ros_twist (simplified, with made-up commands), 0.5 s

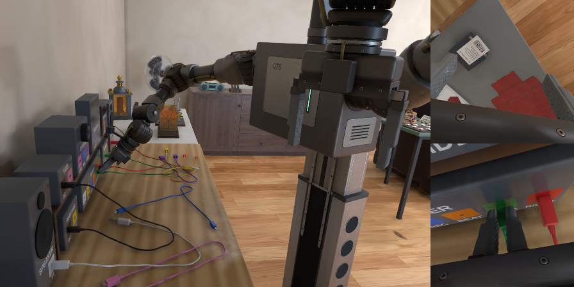R 545 -528 51, 64 -25 -73, -36 -93 0, 11. L 414 396 414, -1 0 -100, -34 94 0, 110. Base. Camera 768 668 534, -49 -82 -29, -86 50 6

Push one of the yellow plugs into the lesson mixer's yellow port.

right_twist: {linear: {x: -0.013, y: 0.007, z: 0.012}, angular: {x: 0.00, y: 0.00, z: 0.00}}
right_gripper: {position: 0.022}
left_twist: {linear: {x: -0.002, y: 0.000, z: 0.000}, angular: {x: 0.00, y: 0.00, z: 0.00}}
left_gripper: {position: 0.110}
cmd_vel: {linear: {x: -0.001, y: 0.000}, angular: {z: -0.001}}
